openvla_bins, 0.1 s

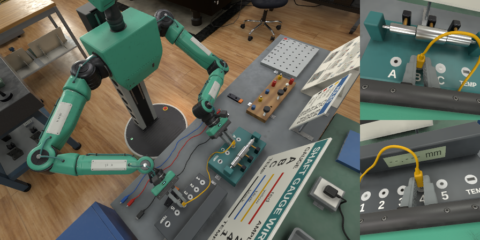R 7 329 786, 70 71 -3, -68 66 -33, 13. L 240 105 906, 67 74 9, -68 65 -34, 13. Base. Camera 1726, -11 -55 -82

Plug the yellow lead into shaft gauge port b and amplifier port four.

129 129 130 128 128 128 0 128 128 128 128 128 128 1 128 128 128
